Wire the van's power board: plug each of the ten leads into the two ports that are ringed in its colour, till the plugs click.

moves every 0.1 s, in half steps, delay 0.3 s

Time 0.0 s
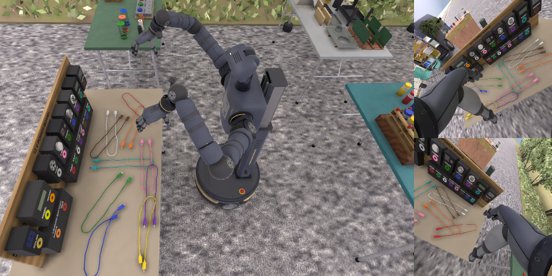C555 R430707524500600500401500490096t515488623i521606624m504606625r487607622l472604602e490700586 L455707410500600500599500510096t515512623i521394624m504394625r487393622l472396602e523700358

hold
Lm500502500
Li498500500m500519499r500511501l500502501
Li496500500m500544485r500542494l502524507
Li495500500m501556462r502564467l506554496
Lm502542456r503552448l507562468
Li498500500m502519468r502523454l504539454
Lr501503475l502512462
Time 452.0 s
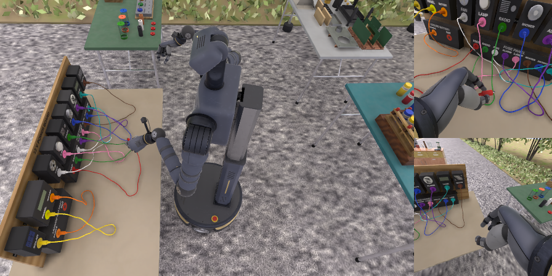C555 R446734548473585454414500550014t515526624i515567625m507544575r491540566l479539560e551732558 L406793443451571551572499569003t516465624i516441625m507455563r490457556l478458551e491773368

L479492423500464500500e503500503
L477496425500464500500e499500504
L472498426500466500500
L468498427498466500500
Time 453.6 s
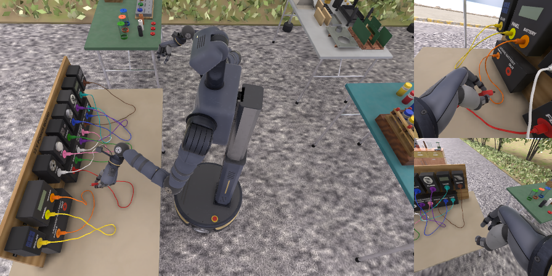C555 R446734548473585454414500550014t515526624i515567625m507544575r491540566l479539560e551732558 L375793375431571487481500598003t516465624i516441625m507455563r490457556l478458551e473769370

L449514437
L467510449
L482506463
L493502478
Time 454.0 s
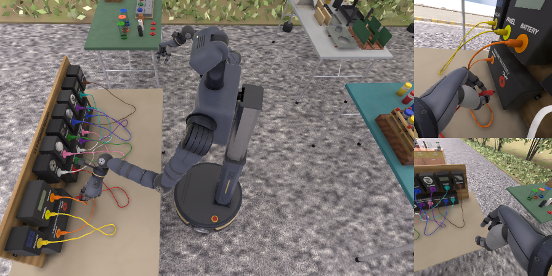C555 R446734548473585454414500550014t515526624i515567625m507544575r491540566l479539560e551732558 L359797360432571485478500598003t516465624i516441625m507455563r490457556l478458551e463764368

L498500489
L499500496
hold
hold
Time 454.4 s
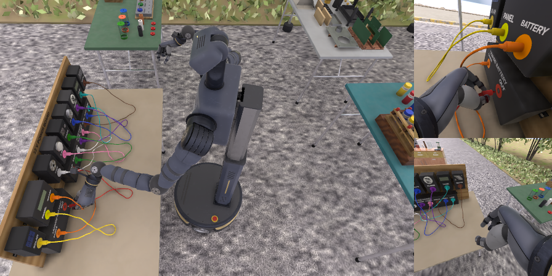C555 R446734548473585454414500550014t515526624i515567625m507544575r491540566l479539560e551732558 L355799352432571485478500598003t516465624i516441625m507455563r490457556l478458551e460762366

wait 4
L500498502
hold
hold
hold
L499500498500510500500
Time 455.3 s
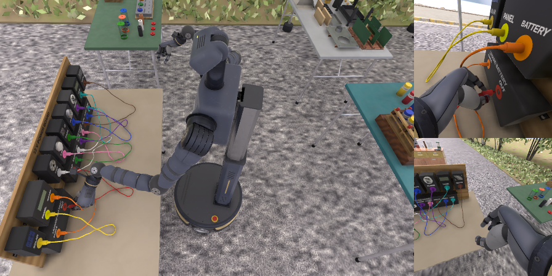C555 R446734548473585454414500550014t515526624i515567625m507544575r491540566l479539560e551731558 L354799351432571485478500598003t516465624i516441625m507455563r490457556l478458551e460762366

L495500495500518500500
L491500494500514500500
L486500497
L485500501500500500500
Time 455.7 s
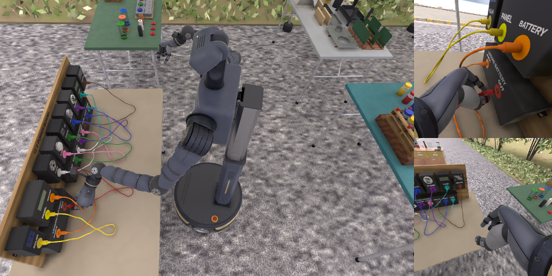C555 R446734548473585454414500550014t515526624i515567625m507544575r491540566l479539560e551731558 L354799351431571488483500599003t516465624i516441625m507455563r490457556l478458551e460762365

L487500501500496500500
hold
hold
L496500501500500500500
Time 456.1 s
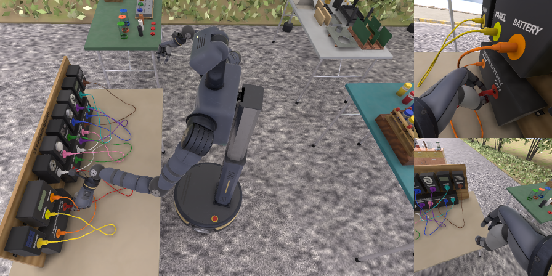C555 R446734548473585454414500550014t515526624i515567625m507544575r491540566l479539560e551731558 L352799351431572491486500599002t515465624i516441625m507455563r490457556l478458551e460761363

L496500501
hold
hold
L494500499t503479492i504521491
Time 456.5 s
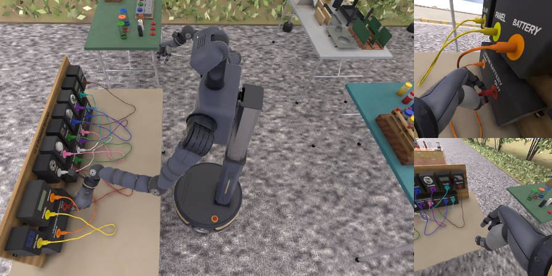C555 R446734548473585454414500550014t515526624i515567625m507544575r491540566l479539560e551731558 L351799351431572490485500599002t515465624i516441625m507455563r490457556l478458551e459761364

L494500499500498500500t503477491i504523490
L490498500500494500500
L487498503500492500500
L482500506500490500500
L479500509500490502500
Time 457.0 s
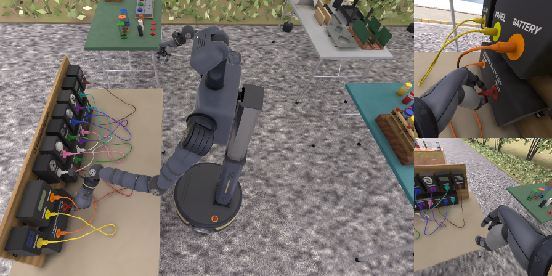C555 R446734548473585454414500550014t515526624i515567625m507544575r491540566l479539560e551732558 L351799350431572489484500599002t514464624i518441625m507455563r490457556l478458551e459761364

L477500511501490502500
L474500512502490500500
R496502501 L471500512502490500500
L471502512500492502500
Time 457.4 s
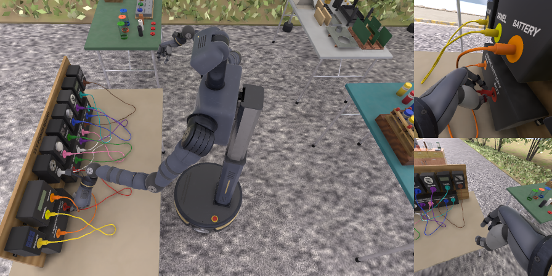C555 R446733548473585454414500550014t515526624i515567625m507544575r491540566l479539560e551731558 L350799349433572483476501597000t511461623i521441626m507455563r490457556l478458551e455759368

L472502512500496502500
hold
hold
hold
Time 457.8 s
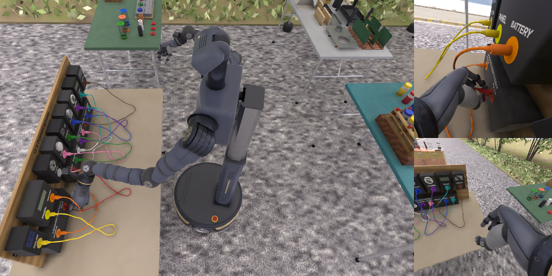C555 R447733548473585454414500550014t515526624i515567625m507544575r491540566l479539560e551732558 L349798350434572477467501595000t508457621i521438626m507455563r490457556l478458551e450756372

L484502508t505493498i498514495
R490502500 L490502508502502500500t500501500i500501500
L494502507500500500500t500502500i501499500
L499502506t500503500i501499500
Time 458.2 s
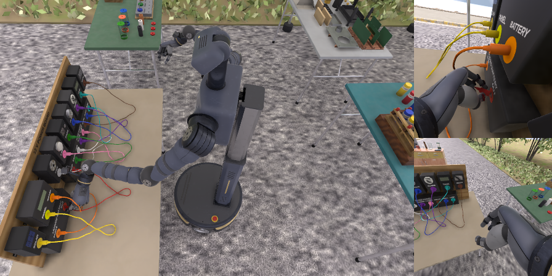C555 R447733548473585454414500550014t515526624i515567625m507544575r491540566l479539560e551732558 L349798350435572476466501594000t508456620i521438626m507455563r490457556l478458551e449755373

L501500502500502500500t501505501i501498500
L507500497500504502500i500498500
R500498498 L517502496501514506500t502506501i499499499m500501502r500501501l500501501
L526506496500522510500t504508502i497501499m500501505r500501502l500500503e559532450
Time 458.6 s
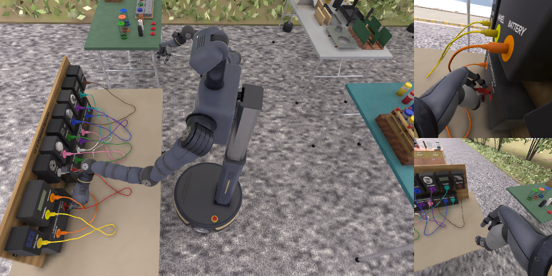C555 R446734548473585454414500551014t515526624i515567625m507544575r491540566l479539560e551731558 L348798351435572476466501594000t506457620i521435627m507455563r490457556l478458551e449756373

L532506495499528512500t505508502i496501499m500502507r500502506l500501504
L531504499499530512500t505506502i496501500m500501507r500501504l501503504
R502500500 L522502501498522508500t504504502m499500506r500503504l501502505
L512502503499512506500i498501500r500502503l500500503
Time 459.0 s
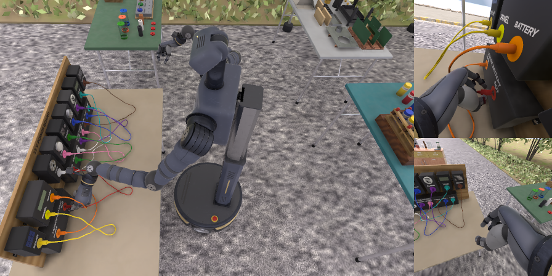C555 R445734548473585454414500550014t515526624i515567625m507544575r491540566l479539560e551731558 L351799351430569482475500597005t509464622i520433626m507456565r490458557l478459552e456760368

Lr500501503l500499503
L500502500500502500500t501501500m500500502r500500502l500500502
Lr500500502
Lr500500502
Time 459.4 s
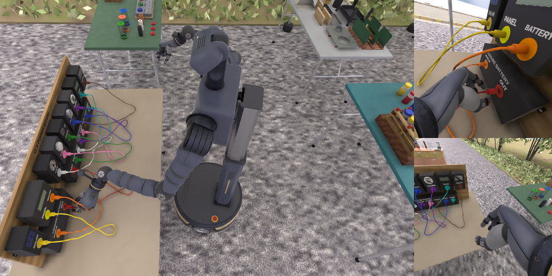C555 R446733548473585454414500550014t515526624i515567625m507544575r491540566l479539560e551732558 L356799351424564493490500600011t514471624i516434626m506456573r490461562l478461557e467764359

Lr500499501l501500500
Lr500499501
L499500498t500498499i500503499
L498502491t501491498i501510497m500500498r500499499l500500499
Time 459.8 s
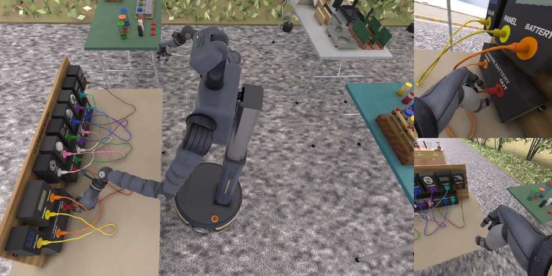C555 R446734548473585454414500550014t515526624i515567625m507544575r491540566l479539560e551732558 L356799351424564493491500600011t515472624i516435626m506457574r490461565l478461559e467764359

L498504489t500496500i500505500m500499500r500500501l500501500
L500502492m500500501
L499500496t499500501i499500501m500500501r500500501l500500501
Lt499498501i500503501
L498500501t500497500i500503500
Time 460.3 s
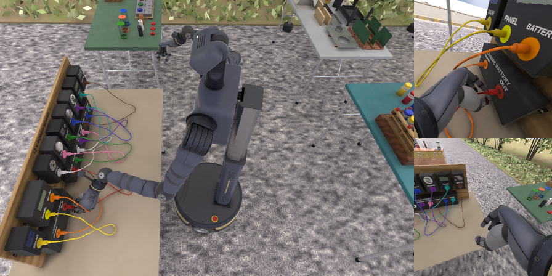C555 R446734548473585454414500550014t515526624i515567625m507544575r491540566l479539560e551732558 L356800350424564493491500600002t516466623i516441624m506456573r490460565l479461559e467764359

L493500504t501496499i501505499
L490500508t500498500i500501500
L487498509
L484498508t501494499i501507498m500500499r500500499l500500499
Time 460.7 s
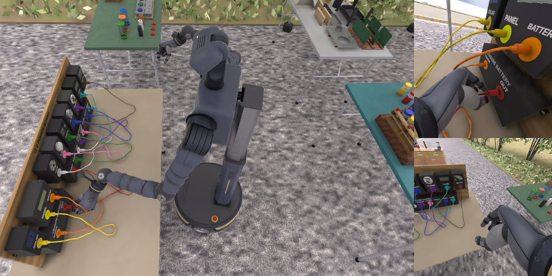C555 R446734548473585454414500550014t515526624i515567625m507544575r491540566l479539560e551732558 L355800349424564493491500600002t515466624i516442626m506456574r490460566l479461560e467764359

L480498506t502493498i502509497m500500498r500500498l500500498
L474496504i502510497m500500497r500500497
L466496506t502494498l501500498
R496502501 L456494510m500500498
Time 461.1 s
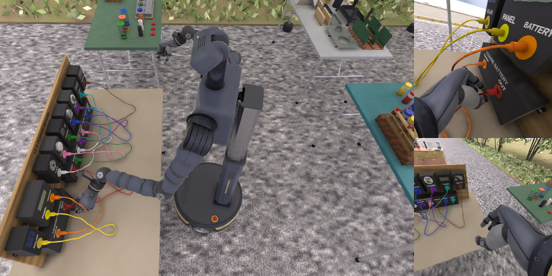C555 R446733548473585454414500550014t515526624i515567625m507544575r491540566l479539560e551732558 L354800351424565493490500600000t514463624i516442626m506456574r490460566l478461560e465763360

L447494514
R491504502 L448496512
hold
hold
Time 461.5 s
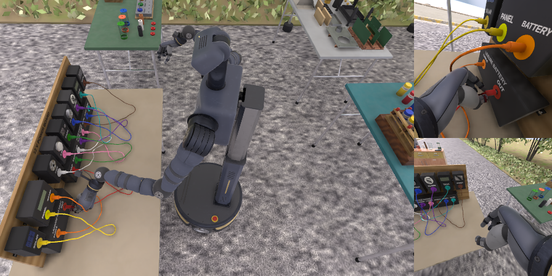C555 R446733547473585454413500550014t515526624i515567625m507544575r491540566l479539560e551732558 L353800350425565492489500599000t511462623i516441626m506456572r490460564l479461557e463762362

hold
hold
L480504506
L500506502r500499499
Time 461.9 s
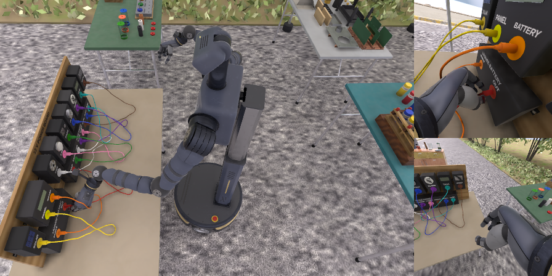C555 R447733548473584454414500550014t515526624i515567625m507544575r491540566l479539560e551732558 L351799351425566491489501599000t506462622i515440627m506456571r490460563l479461557e460761363

L508508500t508499501i501508498r500499500
L514508501t507506501i500499498m500500502r500500502l500500502
L512506503t505510501i499494499
R500500500 L510504500t504510501i499493499m500500502e507500489
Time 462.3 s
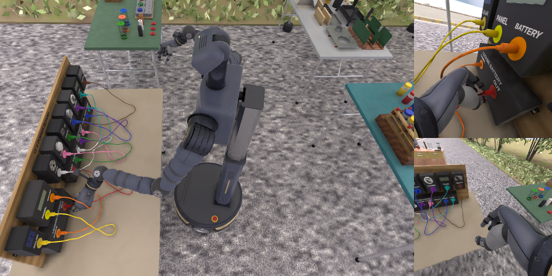C555 R446733548473585454414500550014t515526624i515567625m507544575r491540566l479539560e551732558 L351799351424565492490501600000t509462623i516440627m506456571r490460563l479461557e462762362

R498500500 Li499494500m500500502r500500501l500500501
L503500497t500503500
Li500499500
L500498500
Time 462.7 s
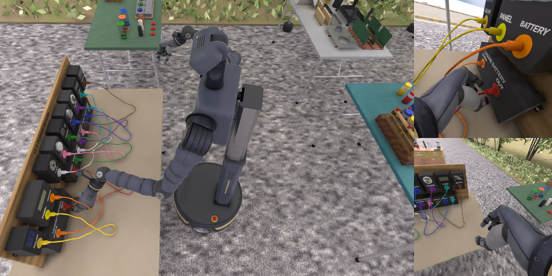C555 R446734548473585454414500551014t515526624i515567625m507544575r491540566l479539560e551732558 L353800351424564493491500600010t515471624i515436625m506456573r490460565l479461559e465763360

L503492505
R502500500 L509484514
L525474533
L541464553
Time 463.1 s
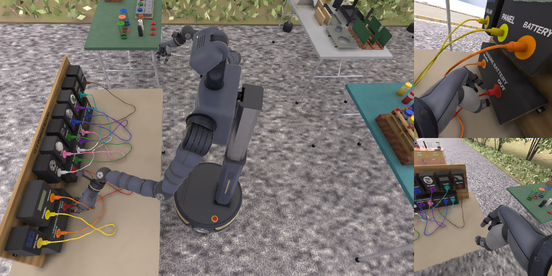C555 R445734548473585454414500550014t515526624i515567625m507544575r491540566l479539560e551731558 L354800351424564493491500600014t515473624i515433625m506456574r490459566l479461559e466763359

R502500500 L559464563500502500500
L571464564500504500500e549518501
L580466554500512498500e559514483
L585466541501520496500e567510469
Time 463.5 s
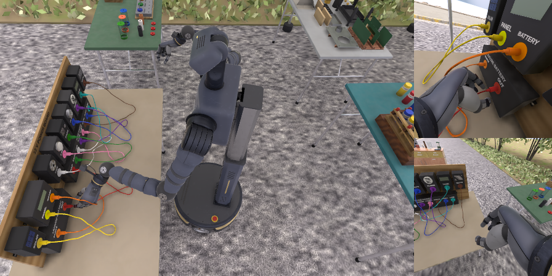C555 R445734548473585454414500550014t515526624i515567625m507544575r491540566l479539560e551732558 L359794357424564493491500600014t515473624i515433625m506456574r490459566l479461559e469765361

L588466529499524496500e572504455
L589464523499526496500e570496449
L588462517499526496500e569488442
L587460513499526494500e568482440
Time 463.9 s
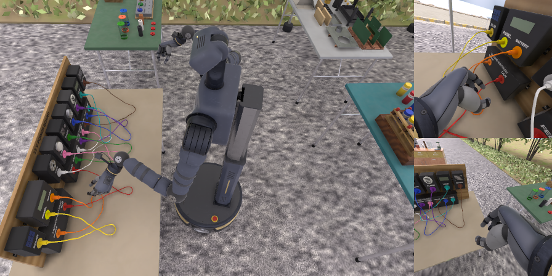C555 R446734548473585454414500550014t515526624i515567625m507544575r491540566l479539560e551732558 L375787369425566500499500600014t515473624i515433625m506456574r490459566l479461559e482769358

L586458508499526494500e564474439
L585456506499526496500e561468441
L577460504499522498500e554468445
L567464504499516498500e546470455
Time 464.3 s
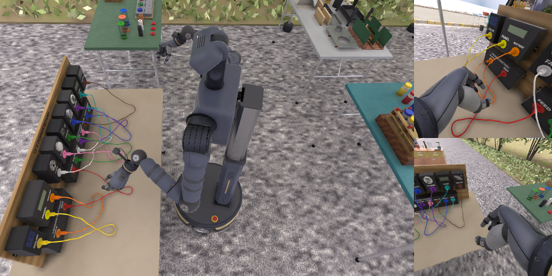C555 R446734548473585454414500550014t515526624i515567625m507544575r491540566l479539560e551732558 L394779374428568513518500598014t515473624i515433625m506456574r490459566l479461559e496767347

L551472502500510498500
L534480502
L520488503500502500500
L510494502
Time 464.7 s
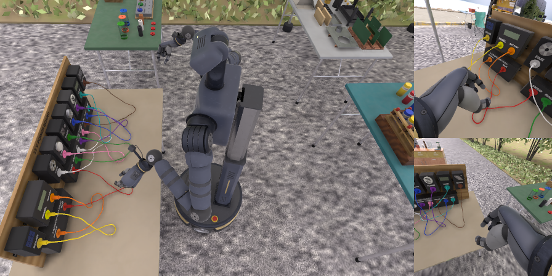C555 R446734548473585454414500550014t515526624i515567625m507544575r491540566l479539560e551732558 L411770376433570523533500594014t515473624i515433625m506456574r490459566l479461559e508760336

hold
hold
hold
hold
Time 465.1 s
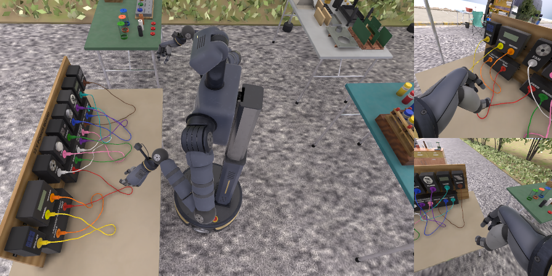C555 R446734548473585454414500550014t515526624i515567625m507544575r491540566l479539560e551732558 L416767376434570525536500593014t515473624i515433625m506456574r490459566l479461559e512758334

L492504498
L480510499
L453522497500496500500e464514514
L427534497500492500500e446522526
L409540495500488498500e434528538
L401542491500486498500e428526545
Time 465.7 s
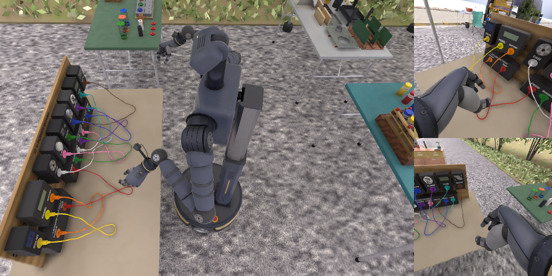C555 R446734548473585454414500550014t515526624i515567625m507544575r491540566l479539560e551732558 L415768376434570525535500594014t515473624i515433625m506456574r490459566l479461559e511759334

R500500500 L401538485498482500500e425524548
L402536481498478500500e424518552
L403534477500476498500e424512554
L406534472500474498500e422504553
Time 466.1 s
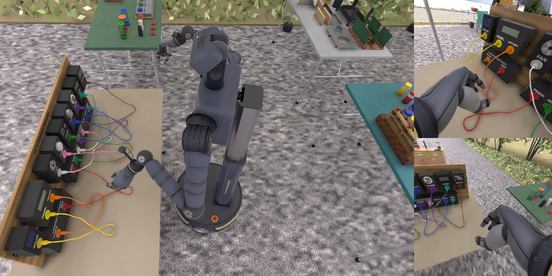C555 R446734548473585454414500550014t515526624i515567625m507544575r491540566l479539560e551732558 L397776374432571520528500596014t515473624i515433625m506456574r490459566l479461559e497764341

L410532464500472498500e422498549
L414528457499472498500e423490546
L420528448498474500500e428484534
L426532441500480500500e437478522
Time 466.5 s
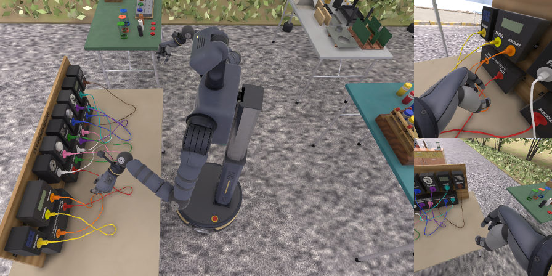C555 R446734548473585454414500550014t515526624i515567625m507544575r491540566l479539560e551732558 L378783370431572510514500599014t515473624i515433625m506456574r490459566l479461559e481766352

L438538442500488500500e451478509
L452542450
L467540467
L477534484
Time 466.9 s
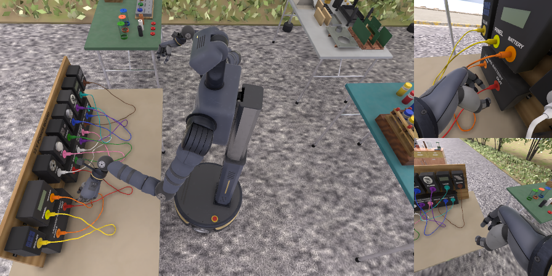C555 R446734548473585454414500550014t515526624i515567625m507544575r491540566l479539560e551732558 L358790358431572495493500600014t515473624i515433625m506456574r490459566l479461559e465763360

L488522497
L494510501
hold
hold
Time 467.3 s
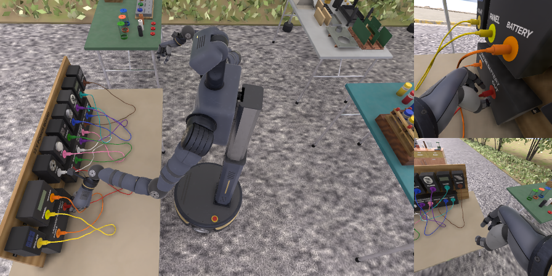C555 R446734548473585454414500550014t515526624i515567625m507544575r491540566l479539560e551732558 L350799351431573494491500600014t515473624i515433625m506456574r490459566l479461559e459760361

Lt500496500i500504500
Lt500495500i500505500
Li500505500
Lt500496500i500505500
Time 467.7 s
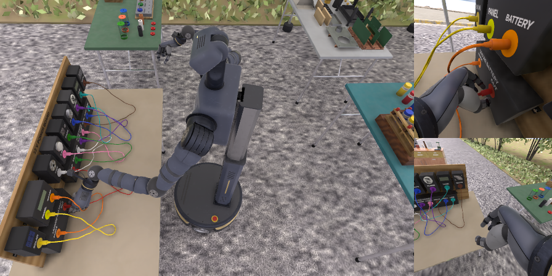C555 R446734548473585454414500550014t515526624i515567625m507544575r491540566l479539560e551732558 L349800351431572494491500600014t515473624i515433625m506456574r490459566l479461559e458760362

Lt500496500i501505500
Lt500496500i500501500
Lt500496500
Lt500496499i501507498
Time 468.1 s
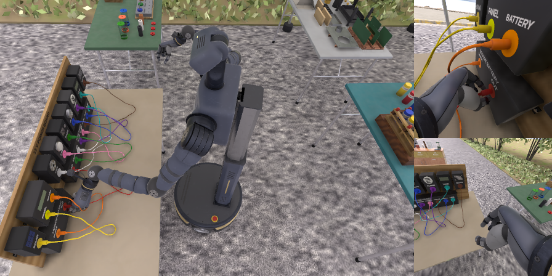C555 R446734548473585454414500550014t515526624i515567625m507544575r491540566l479539560e551732558 L349800351431572494491500600006t515468624i515438626m506456574r490459566l479461559e458760362

Lt501490497i502514496m500500497r500500498l500500498
Lt501484494i503520493r500500497l501500497
L500500500t501484494i503520493m500500497
Lm500500497r500500497l501499497
Lm500500497r500500497
Lm500500497l500500498
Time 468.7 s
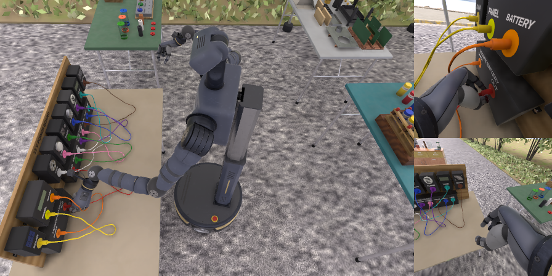C555 R446734548473585454414500550014t515526624i515567625m507544575r491540566l479539560e551732558 L349800351431572494491500600002t515465624i516440626m506456572r490459563l479461557e458760362

Lt501484494m500500497r499500497l500500498
hold
L502500500m500500497r500499497l500499498
L504500501
L506500501m500500497r500499498l500499498
L508500502
hold
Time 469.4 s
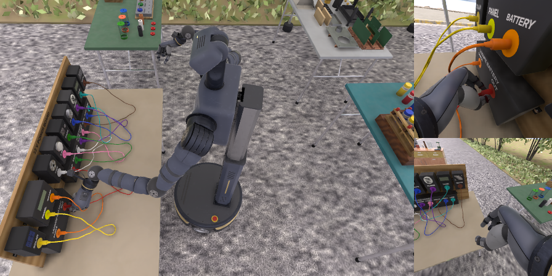C555 R446734548473585454414500550014t515526624i515567625m507544575r491540566l479539560e551732558 L349800351431572494491500600002t516465624i516441626m507456566r490459558l479460553e458760362

Lm500499498r500499499l500499499
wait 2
L502496499t501478492i504524490r499499500
L497496497t502477491i505525489
L492496498500494500500
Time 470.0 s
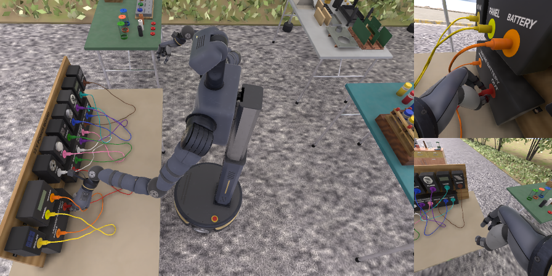C555 R445734548473585454414500550014t515526624i515567625m507544575r491540566l479539560e551732558 L350800351431572494491500600003t516465624i516441626m507455562r490458556l478458551e459760362

L485496501500490500500t502477491
L483498502500486500500
L479498501500486502500
L481498502
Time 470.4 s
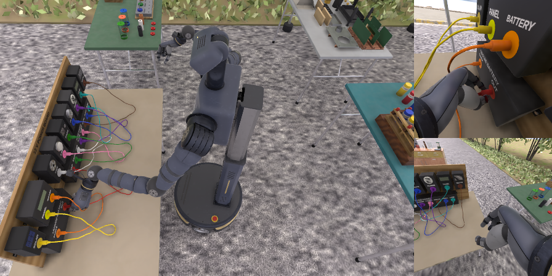C555 R446734548473585454414500550014t515526624i515567625m507544575r491540566l479539560e551732558 L349800350432573492488500599002t514465624i516441626m507455562r490457556l478458551e458760363

hold
hold
hold
hold
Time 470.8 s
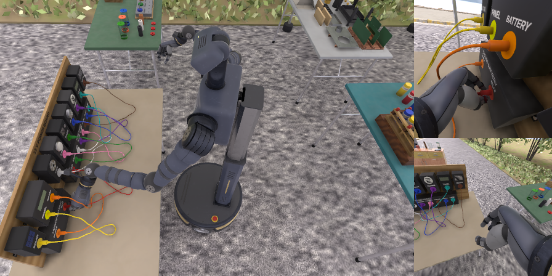C555 R446734548473585454414500550014t515526624i515567625m507544575r491540566l479539560e551732558 L348800350433573486480500598002t511464623i516441626m507455562r489457556l478458551e454758367

hold
L487498501
L493500503500500500500t505483494i504520492
L496500501t501494498i501507498
L498500501t500501500i500499500
L498500501t499502500i499498500
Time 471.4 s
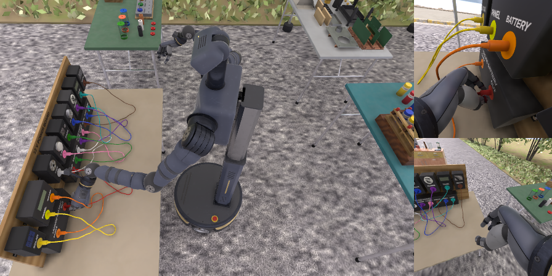C555 R446734548473585454414500550014t515526624i515567625m507544575r491540566l479539560e551732558 L349799350433573486480500598001t511464623i516441626m507455562r489457556l478458551e454758367

Lt500504500i500498499
Lt500505500i500498499
Lt502506500i500495499m500501505r500501502l500502504
Lt503505501m500501504r500502506l500501503
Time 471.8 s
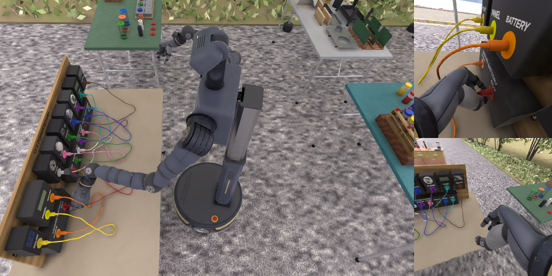C555 R446734548473585454414500550014t515526624i515567625m507544575r491540566l479539560e551732558 L349799351433573486480500598004t511465623i515438626m507455562r489457556l478458551e454758367

L502500500m500500506r500501504l501502506
L506492501t502502501i499500501m500500503
L513484507i500501500m500502505r501502504l500500503
L529470525t501500500m499501505l500500502
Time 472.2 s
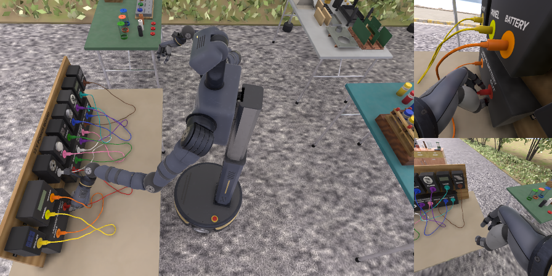C555 R446734548473585454414500550014t515526624i515567625m507544575r491540566l479539560e551732558 L348800351433573487480500598012t512471624i515433625m507456566r490458558l478459553e454758367

L547460544500502500500m499500505
L567460557500508500500m500500502r500499502l501501502e554528488
L578466562500514502500m500500502e567530479
L586470555500520502500
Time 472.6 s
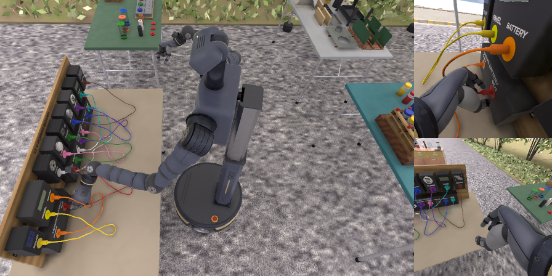C555 R446734548473585454414500550014t515526624i515567625m507544575r491540566l479539560e551732558 L351796353433573486480500598013t514473625i515433625m507457571r490461564l478460557e457760366

L590470544500520502500
L595468535500520502500
L598468529501522502500e580508457
L599464524501522502500e580500449
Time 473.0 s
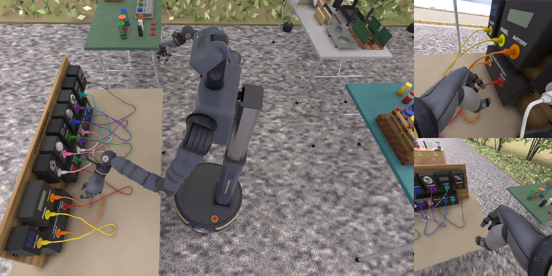C555 R446734548473585454414500550014t515526624i515567625m507544575r491540566l479539560e551732558 L365789364431572491488500599013t515473624i515433625m506457574r490460565l479461559e470766363

L599462517500520500500e576496450
L598458511500518500500e573490454
L595456508500518502500e571484453
L585458506500516502500e562482457
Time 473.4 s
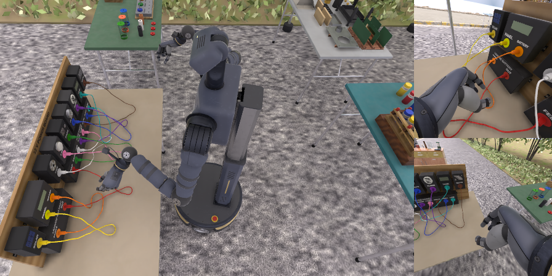C555 R446734548473585454414500550014t515526624i515567625m507544575r491540566l479539560e551732558 L387781373430571504505500600013t515473624i515433625m506457574r490460566l479461559e487768354

L573464505500512500500e551482465
L553472502500506500500e536486478
L537480501
L520488501500502500500
